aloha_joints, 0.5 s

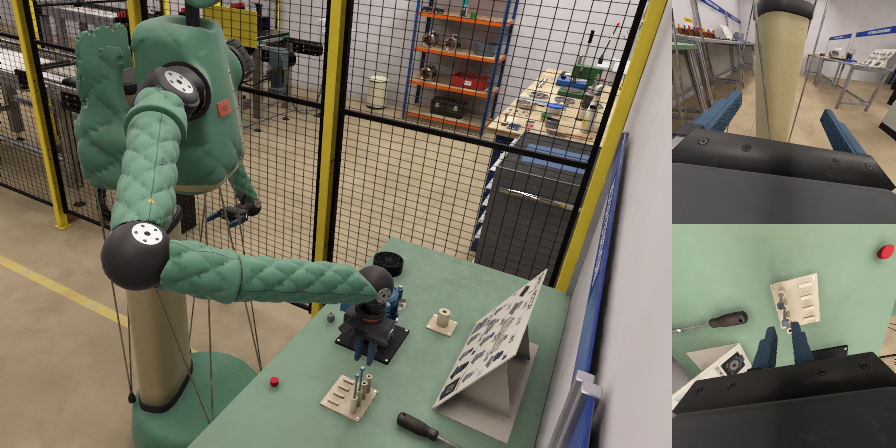R joints 53 71 -77 107 -108 72 -33, 641 -489 170, 0 0 -100, -94 34 0, 21. L joints -53 50 -14 98 122 -89 29, -27 353 -4, -38 -92 3, -92 37 -10, 110. Torso joints 911. Base. Camera 657 -1449 1036, -10 88 -47, 99 15 7
[-0.918, 0.872, -0.244, 1.718, 2.129, -1.547, 0.505, 1.00, 0.933, 1.247, -1.352, 1.865, -1.883, 1.263, -0.580, 0.19, 0.911, 0.000, 0.000, 0.000]

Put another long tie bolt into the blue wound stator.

[-0.919, 0.872, -0.244, 1.718, 2.129, -1.547, 0.506, 1.00, 0.925, 1.238, -1.355, 1.859, -1.891, 1.255, -0.575, 0.19, 0.910, 0.000, 0.000, 0.000]
